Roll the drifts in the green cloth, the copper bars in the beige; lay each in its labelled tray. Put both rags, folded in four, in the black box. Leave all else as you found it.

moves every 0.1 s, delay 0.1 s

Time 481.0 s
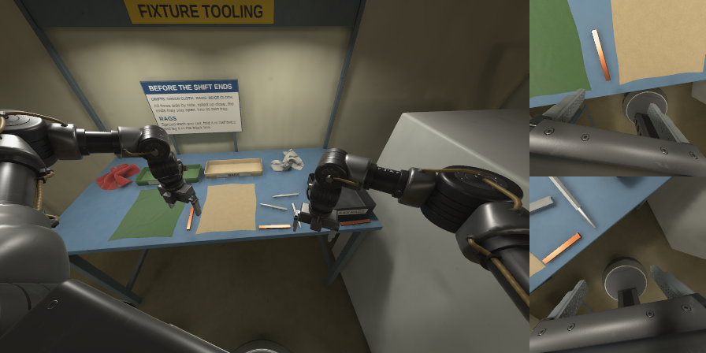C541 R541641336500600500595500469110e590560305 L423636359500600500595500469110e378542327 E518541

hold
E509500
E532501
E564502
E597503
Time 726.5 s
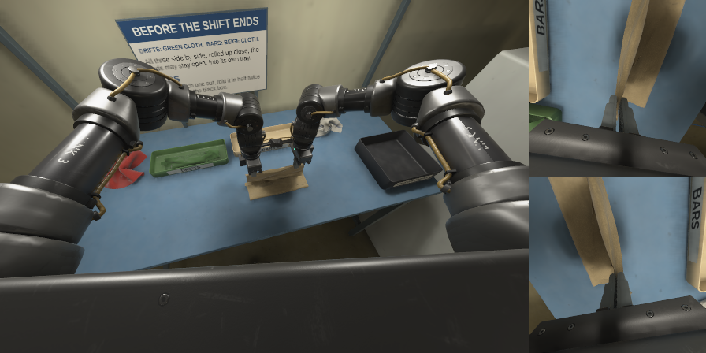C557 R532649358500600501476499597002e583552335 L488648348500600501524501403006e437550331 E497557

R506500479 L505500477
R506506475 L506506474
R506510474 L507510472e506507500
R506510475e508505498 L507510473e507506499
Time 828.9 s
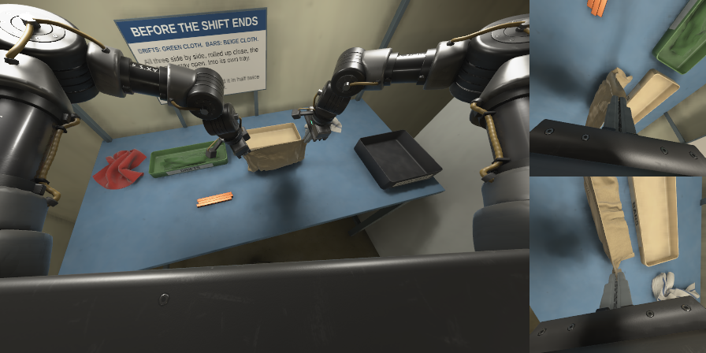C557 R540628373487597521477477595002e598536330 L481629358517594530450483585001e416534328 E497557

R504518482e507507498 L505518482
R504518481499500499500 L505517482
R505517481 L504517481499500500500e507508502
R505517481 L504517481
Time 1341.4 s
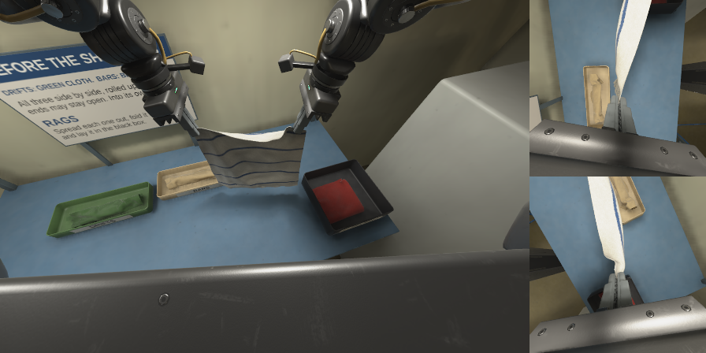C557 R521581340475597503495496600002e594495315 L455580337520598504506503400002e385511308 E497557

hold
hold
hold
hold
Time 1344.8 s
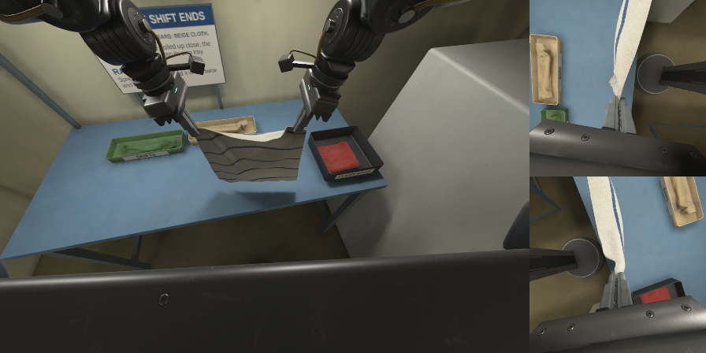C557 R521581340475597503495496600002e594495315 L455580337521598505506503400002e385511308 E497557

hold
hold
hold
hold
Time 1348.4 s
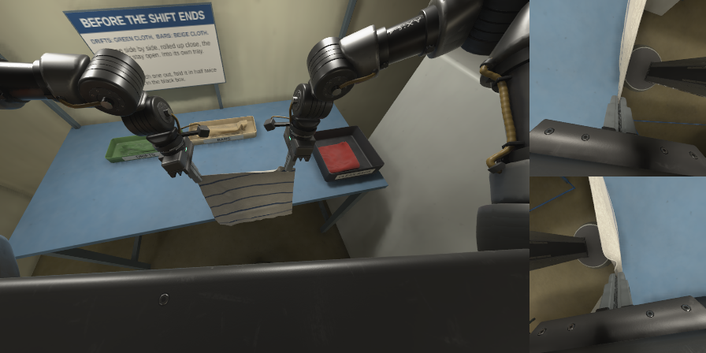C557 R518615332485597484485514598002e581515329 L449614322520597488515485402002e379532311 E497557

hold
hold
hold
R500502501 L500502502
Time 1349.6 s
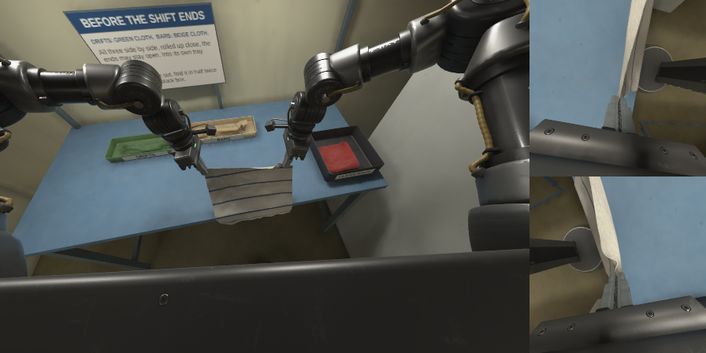C557 R517626345483598490490508599002e579525333 L449626338518598493510491401002e385539316 E497557

R500517519503503501500 L500517525503502501500
R500518519503502500500 L500518524503502500500
R500519519504502500500 L500520523504502500500
R500521519506502500500e500521504 L500521522506502500500e508510504
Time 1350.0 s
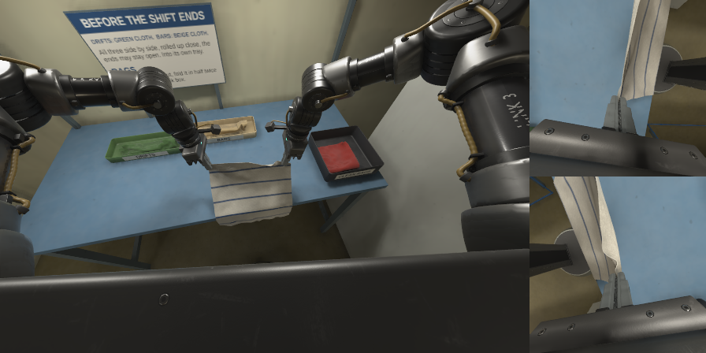C557 R517633353482598495493504600002e577531335 L449633348518598496507495400002e389544319 E497557

R501522519507502500500 L500521522507501500500e506511504
R502522519507501501500e499510502 L501522522507501501500e507512504
R501521520507501501500e498517502 L502522522507501501500e509514504
R501521520507501500500 L501522522507501500500e507515503
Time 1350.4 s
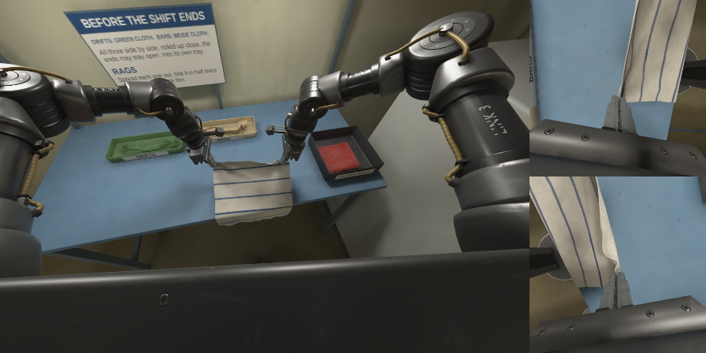C557 R518643361481598504495495600002e576539336 L449643358517598504505504400002e393549321 E497557

R501523519507502500500 L501522522507501500500e508514503
R501521519507501500500 L500521521507501500500
R500517516506501500500e502524501 L500518518506501500500
R500513514505500500500 L500514514505500500500
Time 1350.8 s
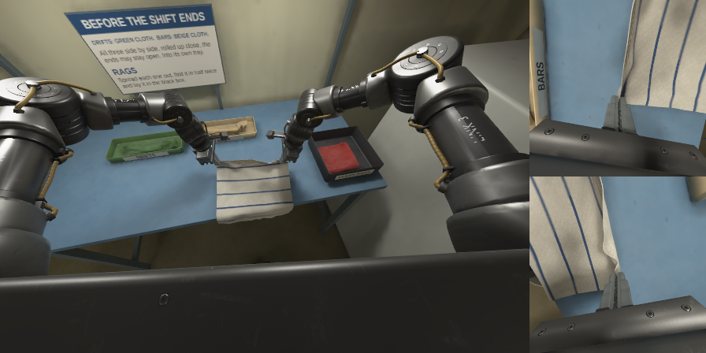C557 R518652369482597513497486599002e575549336 L449652367517598513503513401002e397556322 E497557

R500511513504500500500 L500511513505500500500
R499510514504500501500e498513500 L500510513504500500500
R499512513504500500500e502518498 L499511513504500500500
R500511513504500500500 L500511513504500500500
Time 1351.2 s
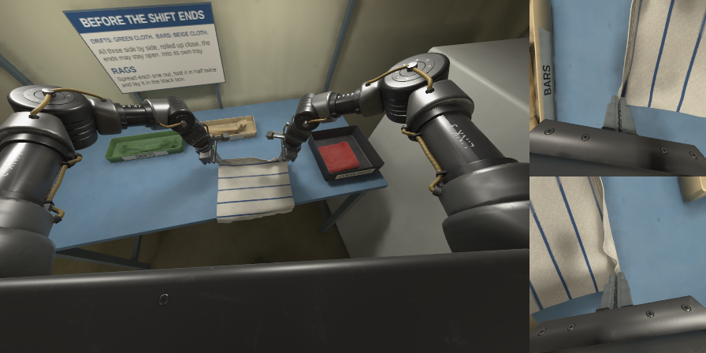C557 R518657375481596519497480598002e575555336 L449657373517597519503519402002e399559323 E497557

R500512513504501500500 L500512513504500501500
R500510513504501500500 L500510512504500501500
R500507507 L500506508
hold
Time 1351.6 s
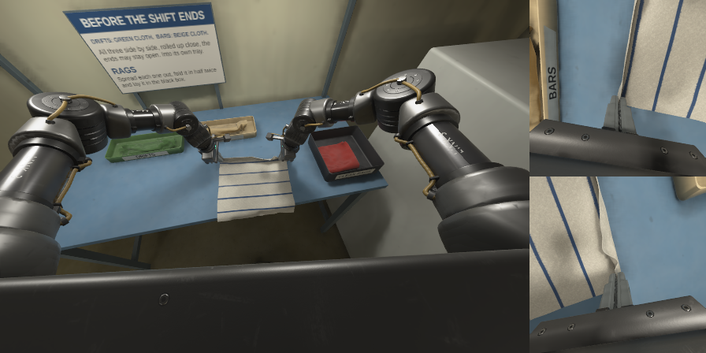C557 R518661380481595524498475597002e573559336 L449661378516596524503524403002e401562323 E497557

hold
hold
hold
hold
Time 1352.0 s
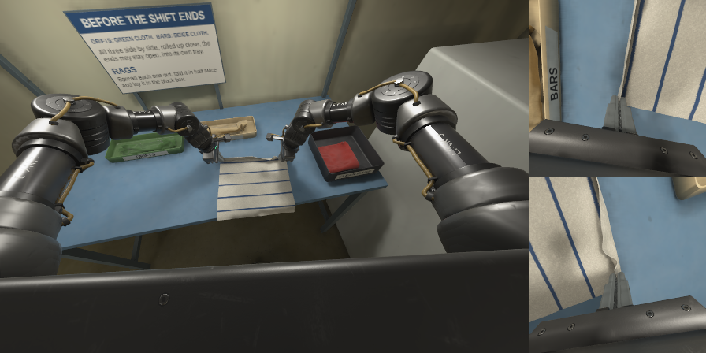C557 R518661381481595524498475597002e573559336 L449661378516596524503524403002e401562324 E497557

hold
hold
R500500500
hold
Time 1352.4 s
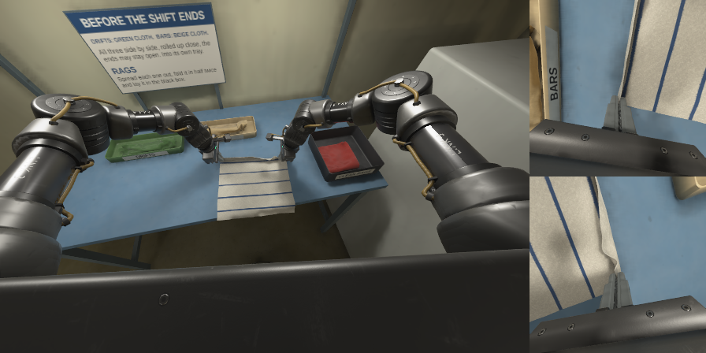C557 R518661381481595524498475597002e573559336 L449661378516596524503524403002e401562323 E497557

R500501501 L500501501
R500502504 L499502505
R500503506499500500500 L500503508499500499500
R499503507 L500504509
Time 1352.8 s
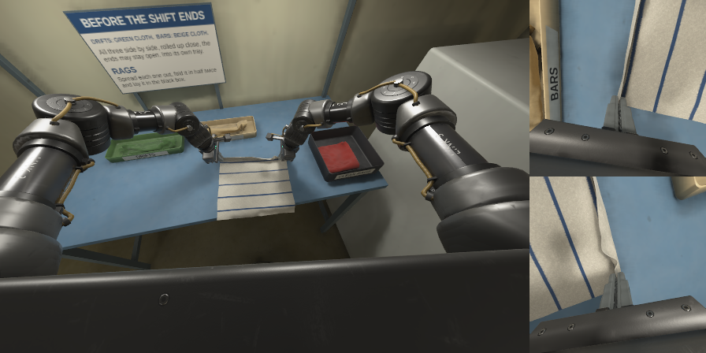C557 R518661382481595524498475597002e572560336 L449661380516596524503524403002e402563324 E497557

R500503508499500500500 L500503509499500500500
R500503507 L500503508
R500503507499500500500 L500503509499500500500
R500503507 L499503509
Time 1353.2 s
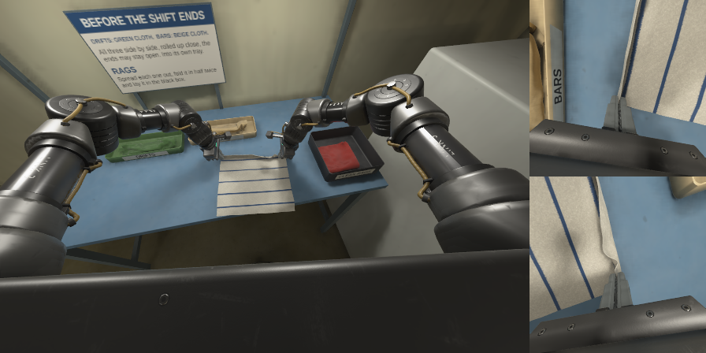C557 R518662385481596522498477597002e569561336 L449663383517596522503522403002e406565325 E497557

R500503506499500500500 L499502508
L500502504
R500501501
hold
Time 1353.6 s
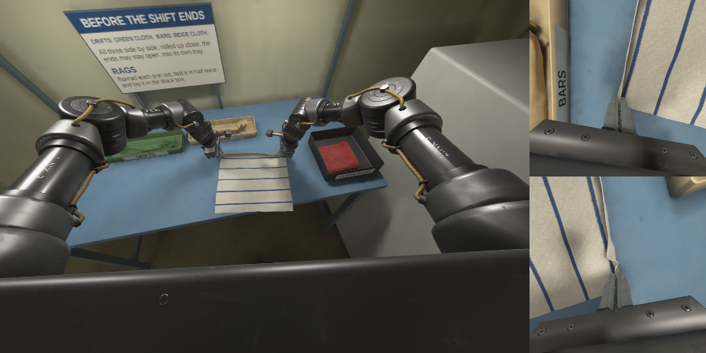C557 R518663387481596521498478598002e568562336 L449663386517596522503522402002e409565325 E497557

hold
L500500500499500500500
hold
hold
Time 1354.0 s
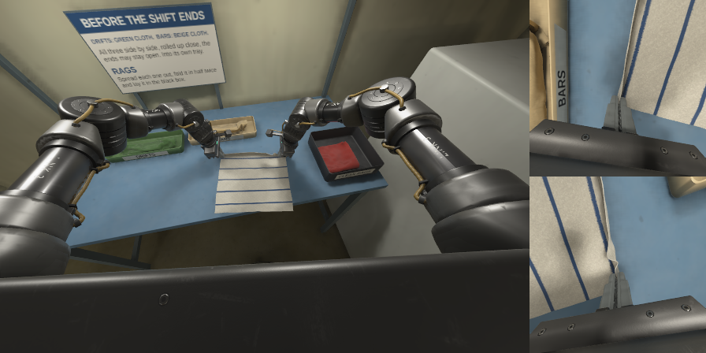C557 R518663387481596521498478598002e568562336 L449663386517596521503521402002e409565326 E497557

hold
hold
R500499499 L500499499
R500492495502500500500 L500492496502500500500
R501484491504500500500 L500483492504500500500
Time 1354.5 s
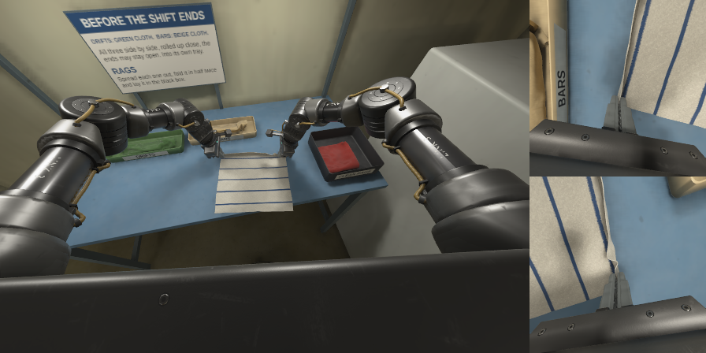C557 R518663386481596521498478598002e569561336 L449663386517596521503521402002e407564325 E497557

R501480489505500500500 L500478490505500500500e479482496
R500478488505500501500 L501477488505500500500e481482496
R501479484 L501478485e482483495
R502481482e510481500 L501479482
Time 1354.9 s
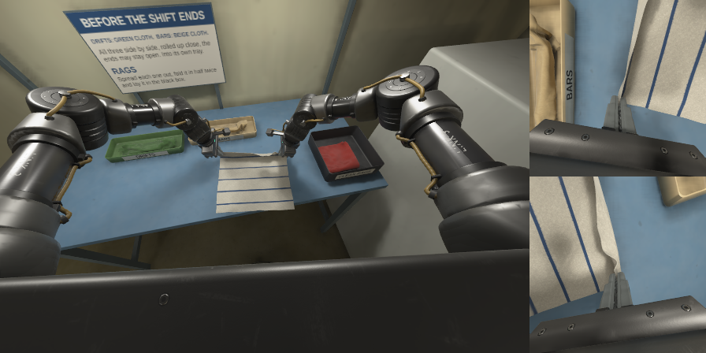C557 R518654382481594528498471596002e577554336 L449654381517595528503528404002e399557323 E497557

R501482480 L501479481
R501480480 L501479479
R501481479 L501480478
R501481479 L501479479
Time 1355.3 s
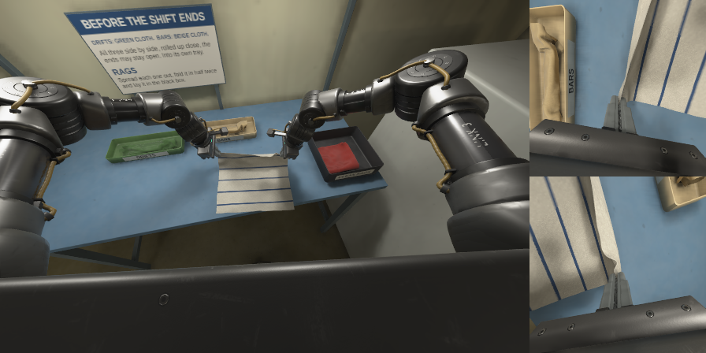C557 R518647373481594528498471596002e581547336 L450646373517595528503528404002e393551321 E497557

R501481480 L501479480
R501482479 L500480479
R501489477502500499500 L501488476502500500500
R501497475504500500500 L501496472504500500500
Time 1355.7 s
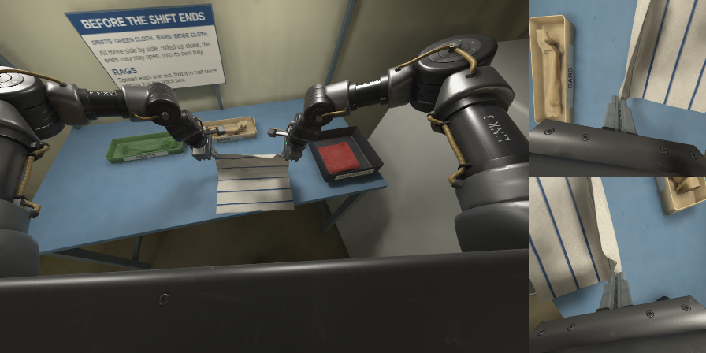C557 R519639364481594528498471596002e585542335 L450637364517594528503528404002e387546318 E497557

R501500475505500500500e502497499 L502500470504500500500
R501501475504500500500 L502502472504500501500e494499496
R501507479504500500500 L502507476504500501500e498503499
R500514483504500500500 L501513480504500500500e496510499
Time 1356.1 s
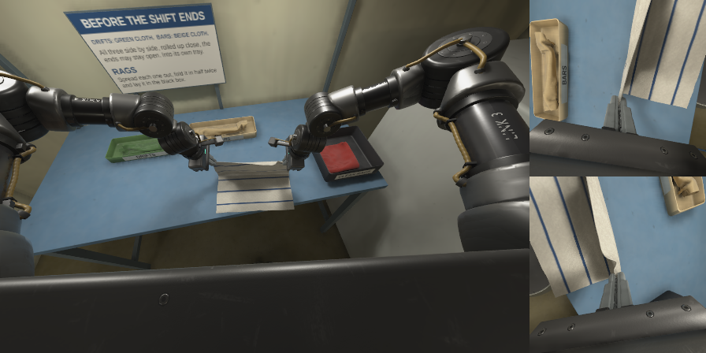C557 R519640354481592534498465594002e585543335 L451638352516593534503534406002e385548317 E497557

R501518485504500500500 L501518482504500500500e497517498
R500514487504500500500 L501516484504500500500e498515499
R501516486504500500500 L500517483504500500500e499516498
R501516485504500500500 L501516482504500500500
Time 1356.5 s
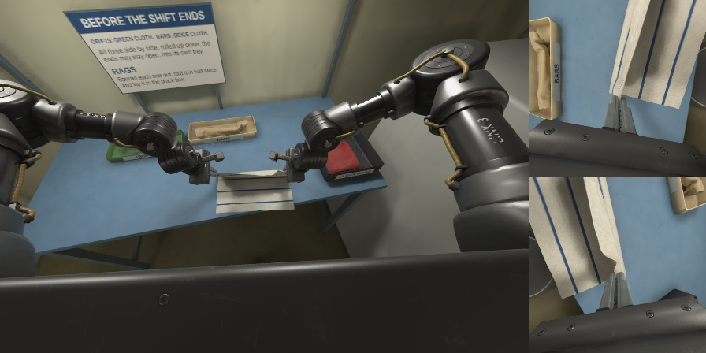C557 R519644348481590540498459591002e583547335 L451643344516590539503539408002e384553316 E497557

R501517484504500500500 L501517482504500500500
R501518484504500500500 L502519481504500500500
R501517484504500500500 L501520482504500500500
R501516485503500500500 L501518482503500500500
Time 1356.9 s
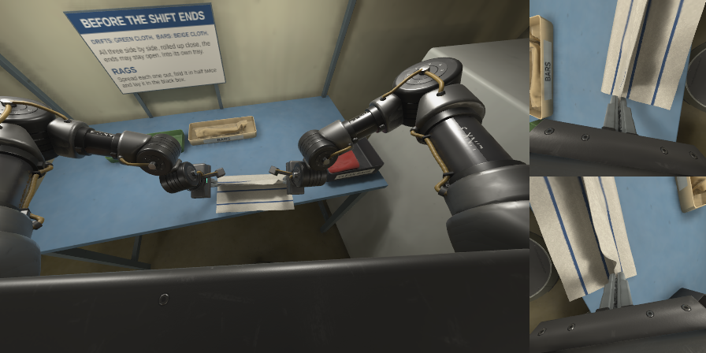C557 R520652341480587545498454589002e580556336 L451650337516588545503545411002e383562315 E497557

R500510490 L500511489502500500500
R500504496501500500500
hold
L501500500
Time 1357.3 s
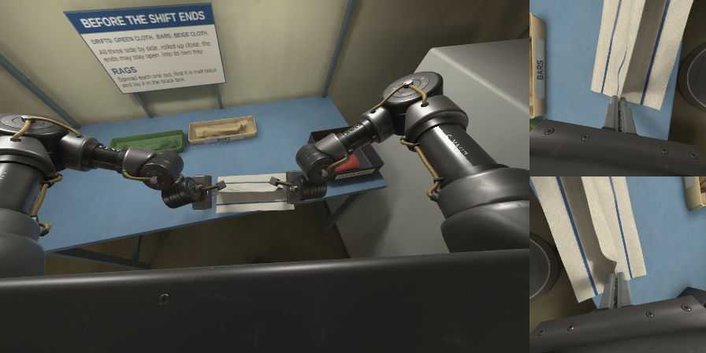C557 R520655338480586547498452588002e579559336 L451654333516587547503547412002e383566314 E497557

hold
hold
hold
hold
R501504497501500500500 L500504496501500500500
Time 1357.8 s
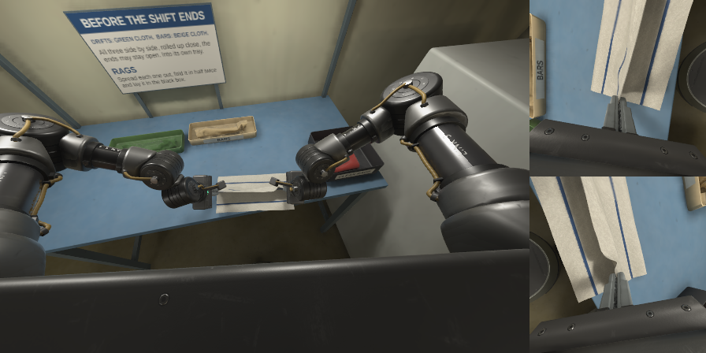C557 R520655338480586547498452588002e579559336 L452654333516587547503547412002e383566314 E497557

R501507494502500500500e501513499 L501508492502500500500
R501509492503500500500e502519498 L502510489503500500500
R502509492e502519496 L502510489503500500500
R502509492503500500500 L502510489503500500500
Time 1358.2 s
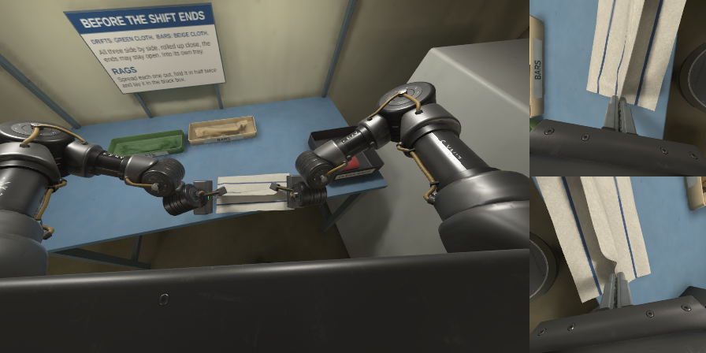C557 R521658335480585549498450586002e579566334 L452658329516585550503550413002e383571312 E497557

R501508492503500500500 L501509490
R501508492503500500500 L501508491503500500500
R501506494503500500500 L501506492503500500500
R501506494503500500500 L502505492503500500500
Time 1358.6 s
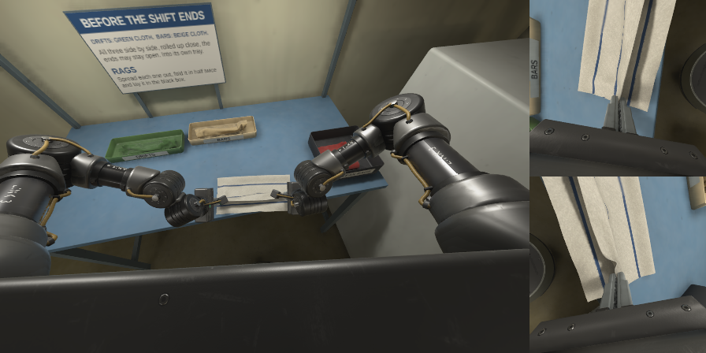C557 R521661332480583553498446584002e577571334 L453661325516583553503553415002e381577309 E497557

R501506494503500500500 L502505492503501500500
R501506494503500500500 L503506492504501500500e486517481
R501506494503500500500 L501504493504500500500e486517480
L499502496e490511486
